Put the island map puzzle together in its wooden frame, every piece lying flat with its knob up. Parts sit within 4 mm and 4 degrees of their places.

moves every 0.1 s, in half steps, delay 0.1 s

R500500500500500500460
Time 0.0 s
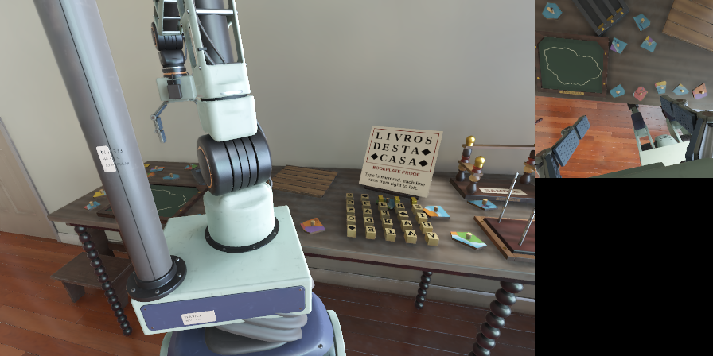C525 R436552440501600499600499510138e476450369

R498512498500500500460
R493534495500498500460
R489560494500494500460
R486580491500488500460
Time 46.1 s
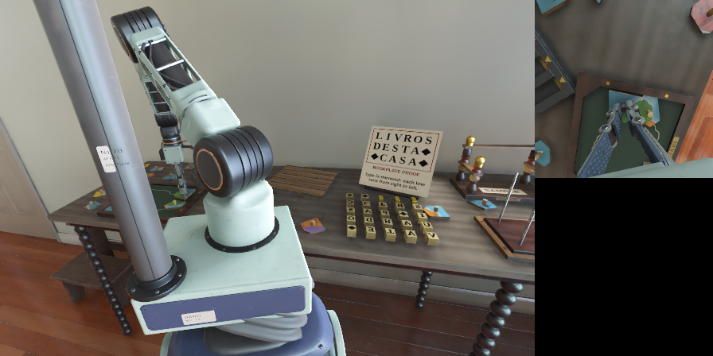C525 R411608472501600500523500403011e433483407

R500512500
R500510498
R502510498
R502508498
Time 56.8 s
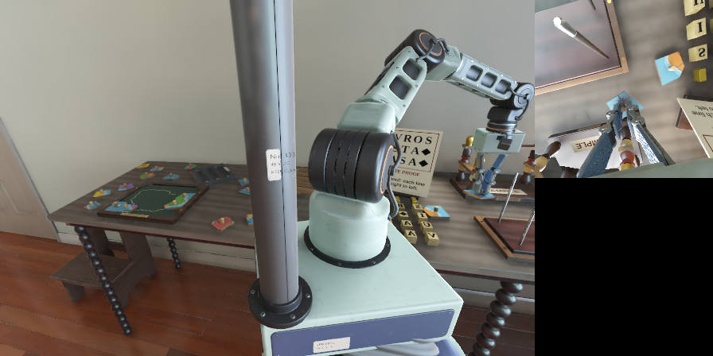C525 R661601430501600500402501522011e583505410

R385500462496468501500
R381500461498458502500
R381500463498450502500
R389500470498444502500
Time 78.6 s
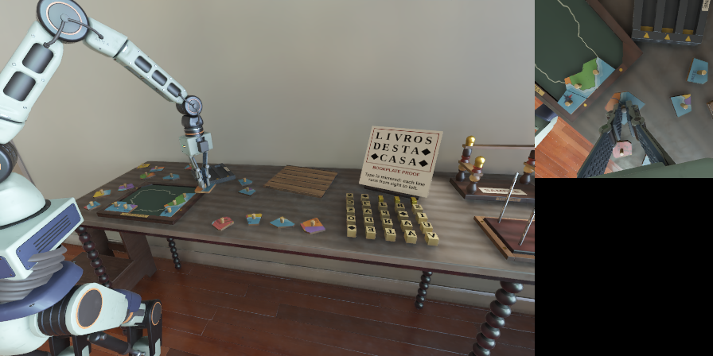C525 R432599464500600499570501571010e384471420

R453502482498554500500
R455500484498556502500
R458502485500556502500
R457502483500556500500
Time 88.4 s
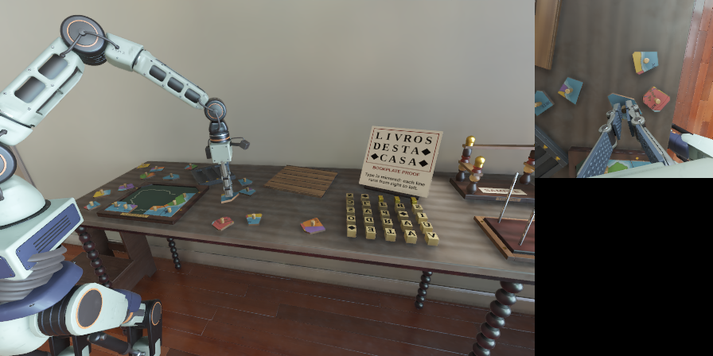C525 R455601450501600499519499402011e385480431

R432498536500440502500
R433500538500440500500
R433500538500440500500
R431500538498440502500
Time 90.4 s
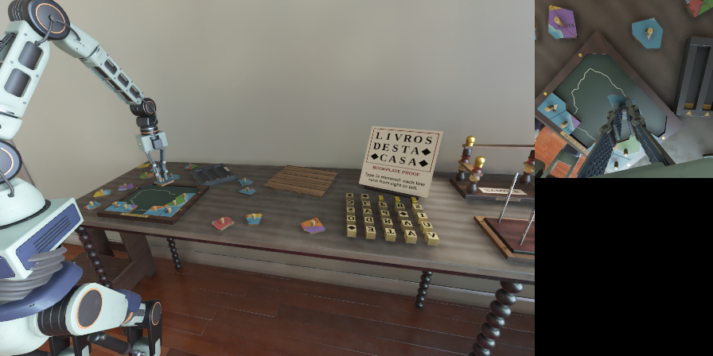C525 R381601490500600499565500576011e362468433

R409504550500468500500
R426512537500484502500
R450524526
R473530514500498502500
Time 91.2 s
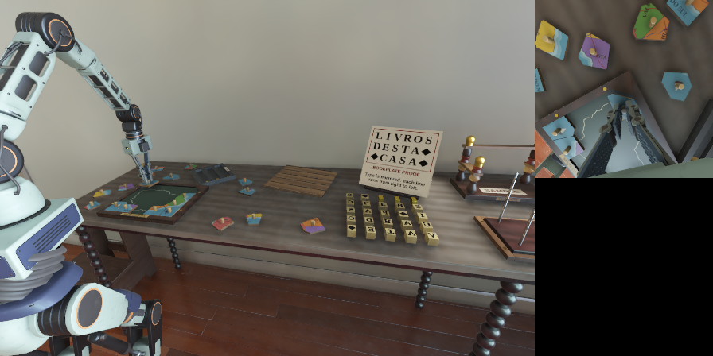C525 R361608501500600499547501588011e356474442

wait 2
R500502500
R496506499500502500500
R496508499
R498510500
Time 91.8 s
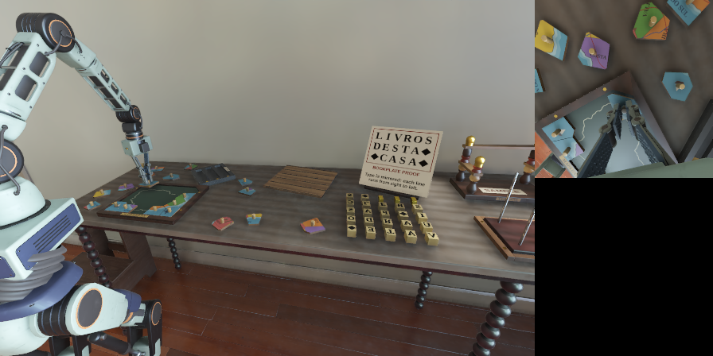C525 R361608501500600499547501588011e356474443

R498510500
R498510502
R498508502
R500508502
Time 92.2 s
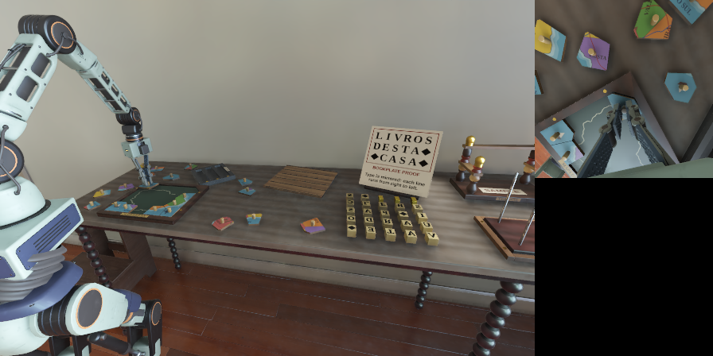C525 R360610501500600499548501588011e356475444

R500506500
hold
R500500500
hold
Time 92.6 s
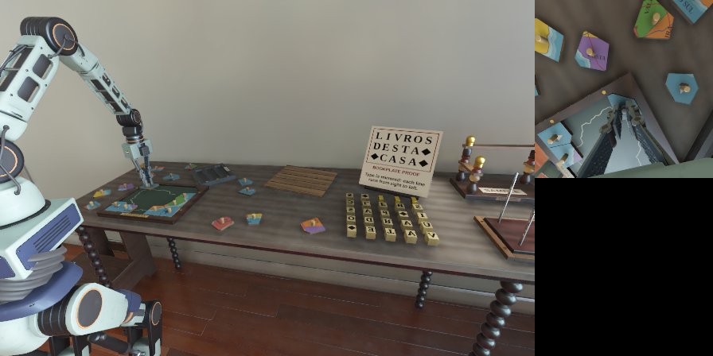C525 R360612502500600499548501588011e356476445

hold
R500502500
R500504500
R500506500
R500500500
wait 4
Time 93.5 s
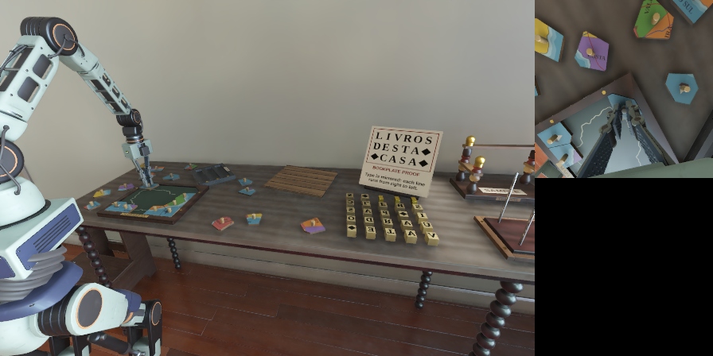C525 R360612502500600499548501588011e356476445

hold
R500500500500500500519
hold
hold
hold
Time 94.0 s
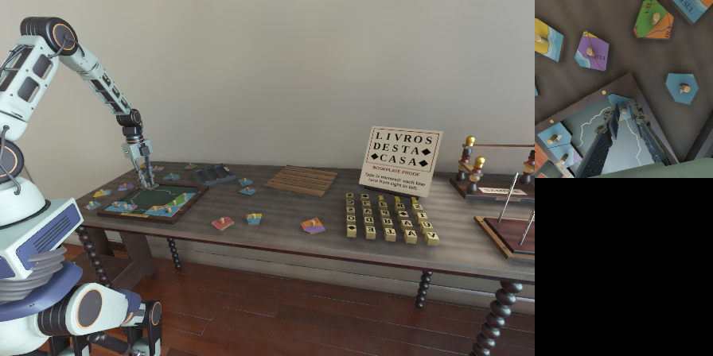C525 R360612502500600499548501588030e356476445

hold
hold
R500478500
R500456502500502500540
R507452513500510500500
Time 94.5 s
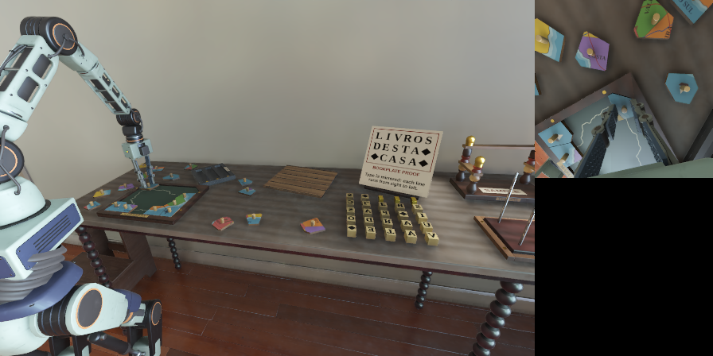C525 R360610502500600499548501588030e355475444

R512464524500520500500
R515478529500536500500
R517490531500550500500
R517496531500558500500
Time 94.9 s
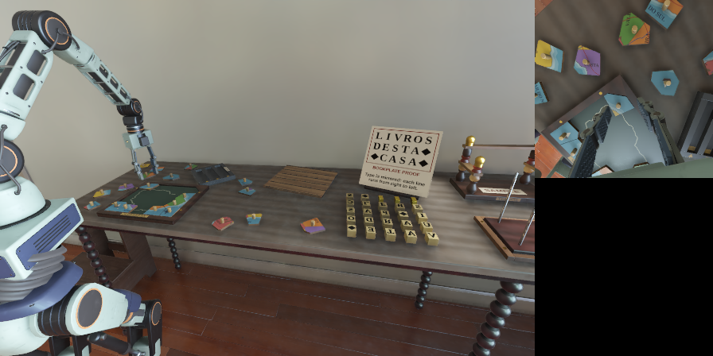C525 R362602506500600499561501579065e354473442

R515498529500560500500
R514500527500560500500
R514500527500560500500
R515500529502560500500
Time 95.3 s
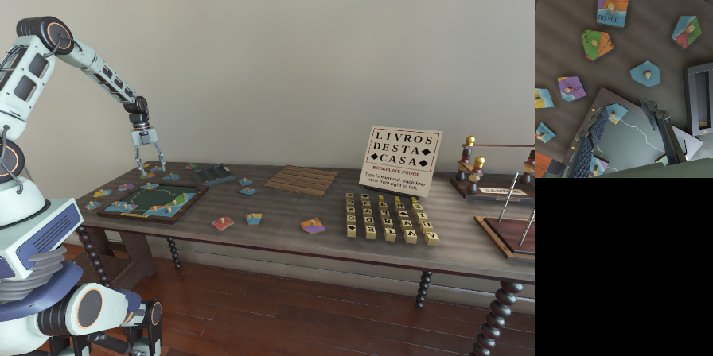C525 R365601512500600499589501546070e352476446

R513500528502558500500
R514500527500558498500
R515502529500558498500
R514502527500558500500
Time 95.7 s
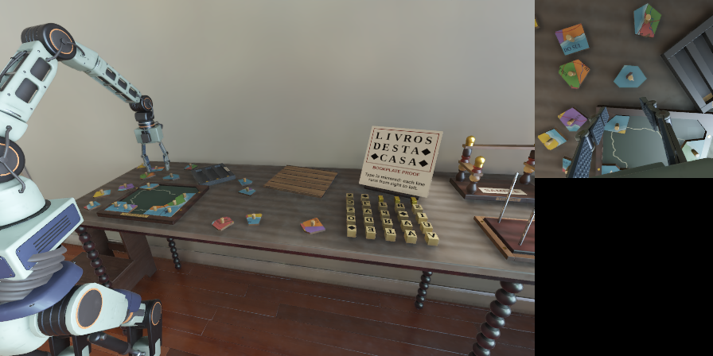C525 R369601518501600499600500502070e349480450

R516500527500560500500
R517500529500560500500
R515500531500556500500
R516500533502544500500
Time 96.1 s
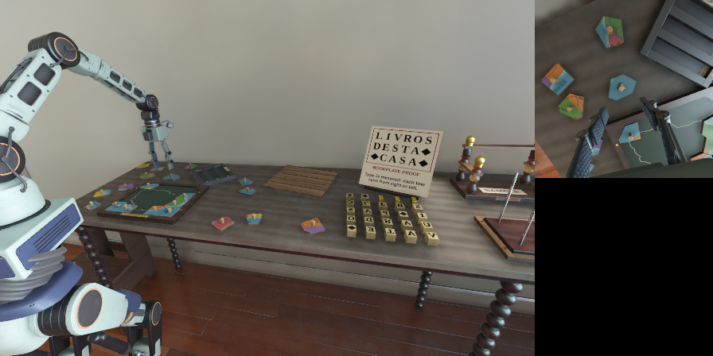C525 R372601525501600499591499458070e347485455

R518500535502532500500
R511502522500516500500
R504500507500506500500
R500500500
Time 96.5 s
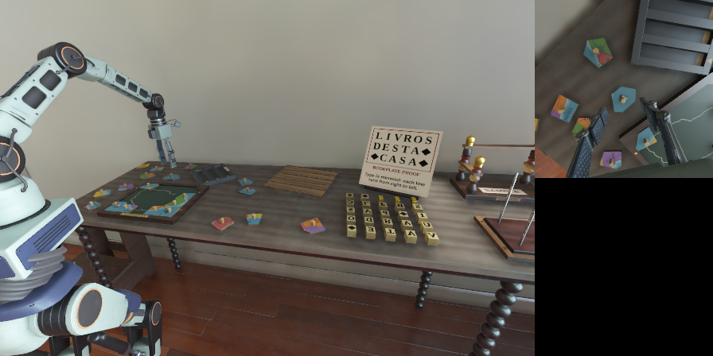C525 R375601531501600499578499437070e348491459

hold
hold
R500520500500500500460
R498538500
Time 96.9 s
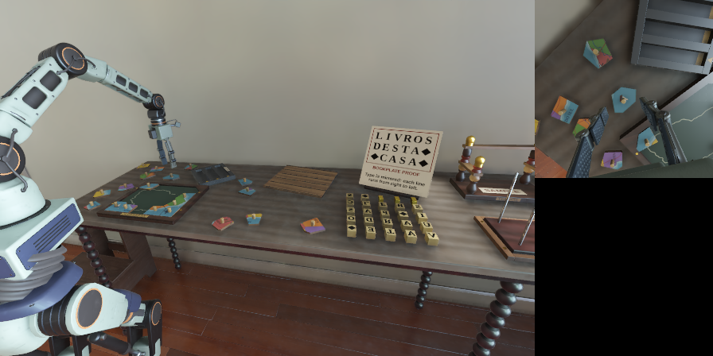C525 R375601531501600499577499437070e347491459

R498548500
R500544500
R502536500
R502526500
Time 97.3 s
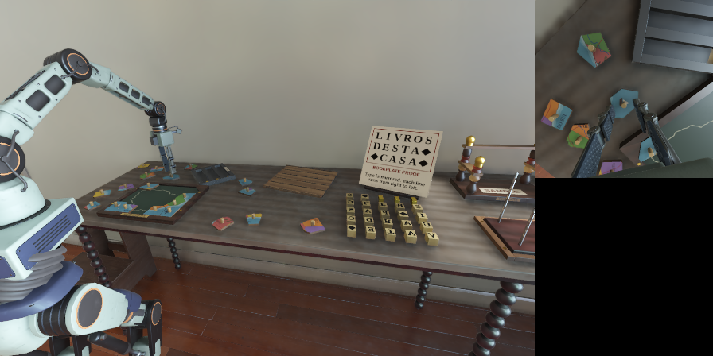C525 R375610531501600499577499437034e348496462

R500514500
R500508500500498500477
hold
hold
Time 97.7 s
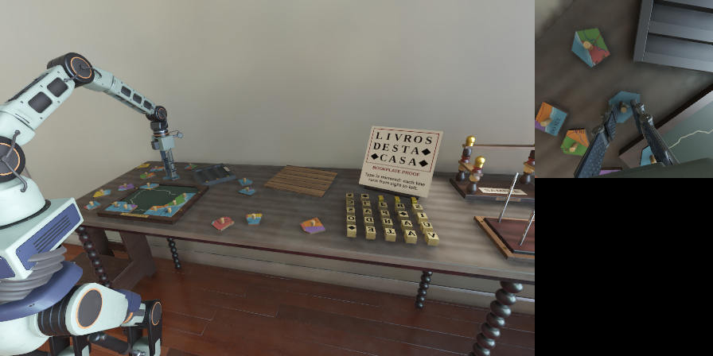C525 R375614531501600499578499437028e348498463

hold
hold
hold
R500496500
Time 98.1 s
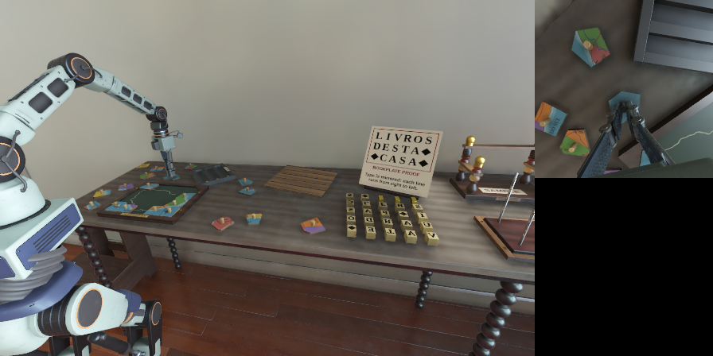C525 R375614531501600499578499437011e348498463

R500474500
R503450497
R512442483500488500500
R524450470500474500500
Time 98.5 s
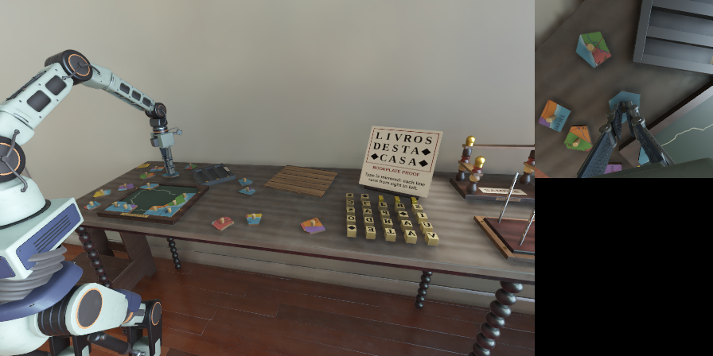C525 R375609531501600499578499437010e348495461

R531466464500458500500
R530484462500446500500
R529496465500442500500
R527498467500442500500
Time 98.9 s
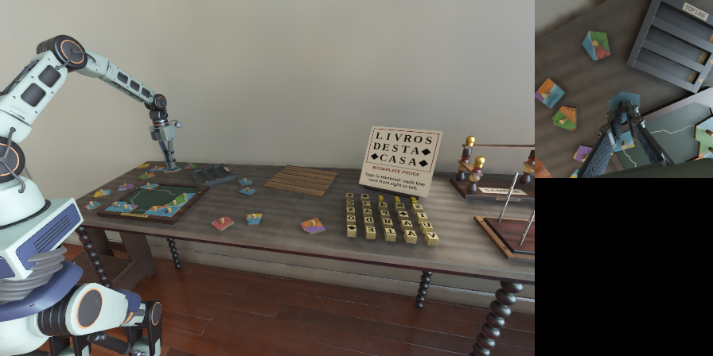C525 R381601524501600500593499463010e353486454

R527500467500440500500
R527500467500440500500
R525500468498442500500
R525498468500442500500
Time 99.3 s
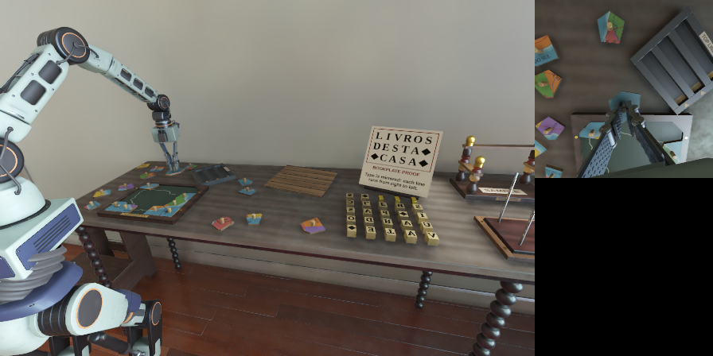C525 R388601515500600500599500512010e361481448

R527500467500440500500
R527500467500440500500
R526500469500442500500
R525500468500442498500
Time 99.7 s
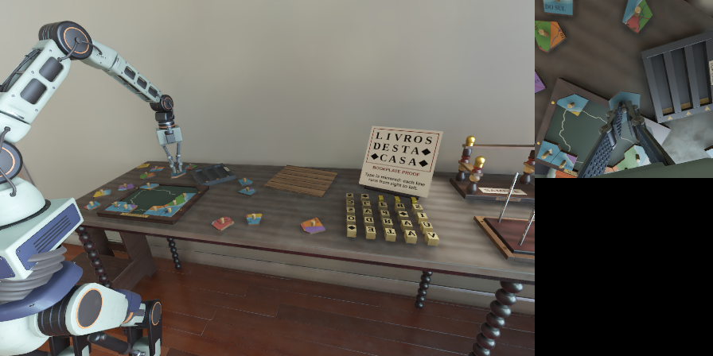C525 R393601509500600500587500550010e366479444

R527500465500440498500
R527498467500440500500
R527500467498440500500
R525500468498442500500
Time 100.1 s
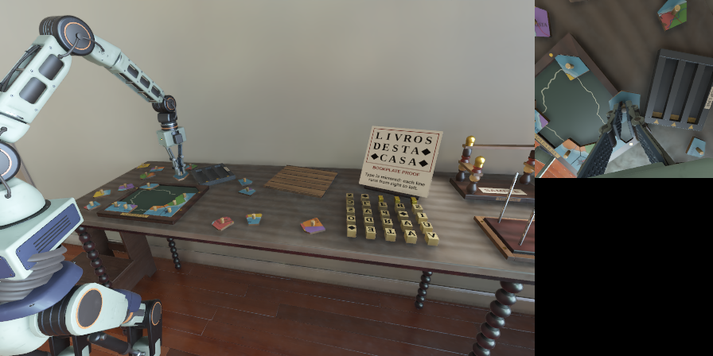C525 R399601502500600500556500583010e372477438

R527500465500440500500
R531500464500442500500
R535506457500450498500
R538512452500460498500
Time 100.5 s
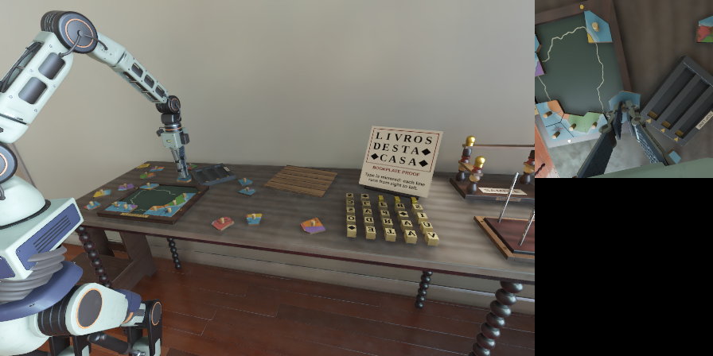C525 R405601494500600499515501599010e379476432

R530522462500476500500
R518530481
R506526492
R502514498
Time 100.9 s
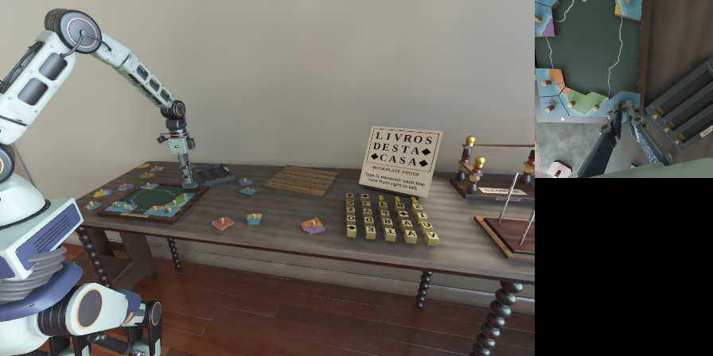C525 R411606487500600499496501600010e384477429

R498506500
hold
R500500500
R500500500500498500500
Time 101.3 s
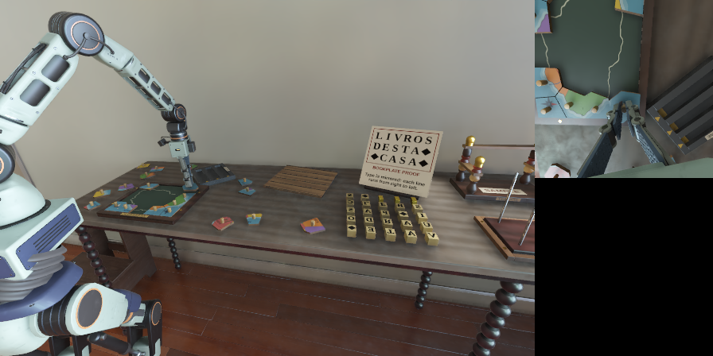C525 R411608487500600499496501600010e384477429

R500500500
hold
hold
R498504498
R498508498
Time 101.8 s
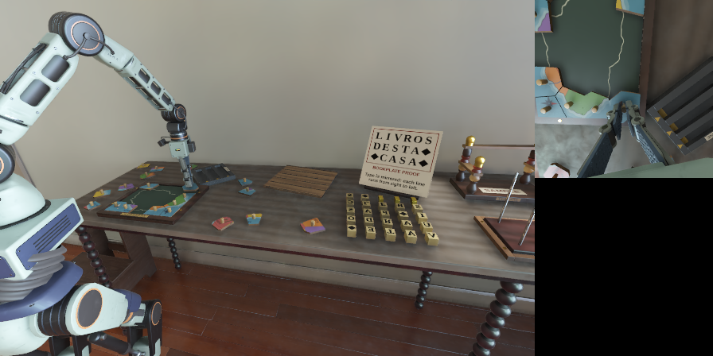C525 R411608487500600499495501600010e384478429

R498512498
R500512500
R500510500
R500508500
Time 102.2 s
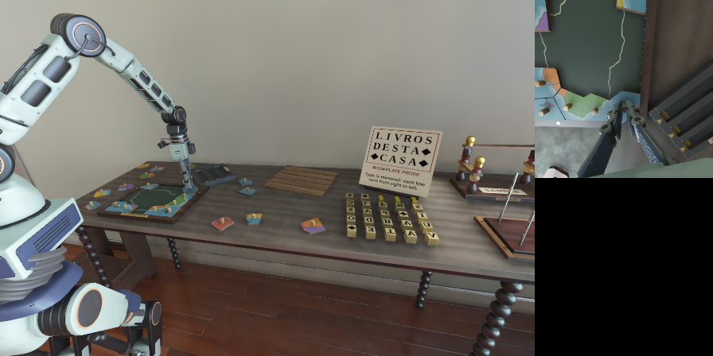C525 R411610486500600499495501600010e385478430

R502508500
R502508500
R502506500
hold
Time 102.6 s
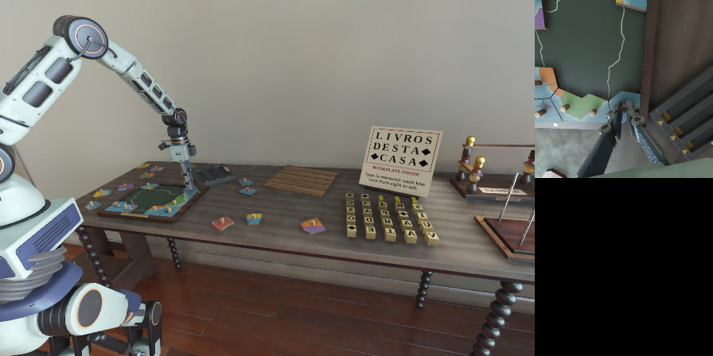C525 R411612486500600499495501600011e385479431

hold
R500502500500500500519
hold
hold
hold
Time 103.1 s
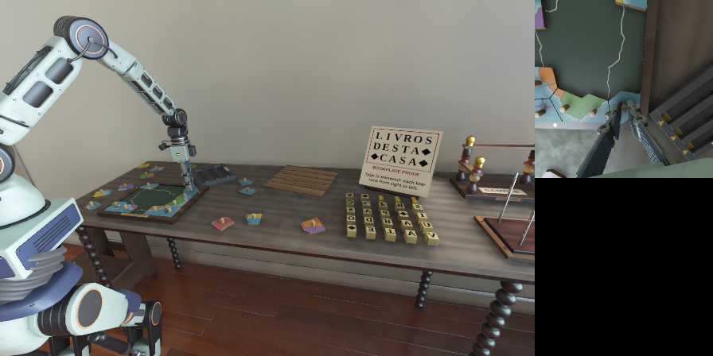C525 R411612486500600499495501600027e385480431

R500500500
hold
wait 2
R500478500
R502458502500500500540
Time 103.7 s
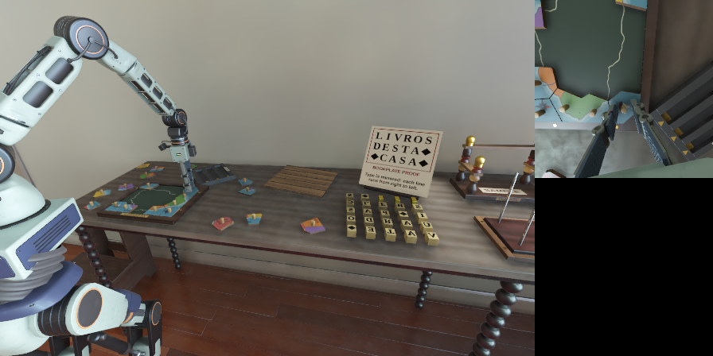C525 R411612486500600499495501600030e385480431

R513452503500502500500
R529460510500508500500
R547474516500526502500
R558486520500542502500
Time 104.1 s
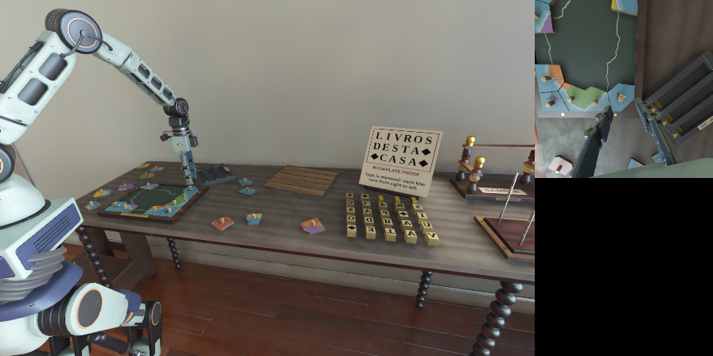C525 R415602488500600500500500600056e384476428

R560496519501552504500
R553500519501556504500
R553500517500558502500
R551500517502556502500
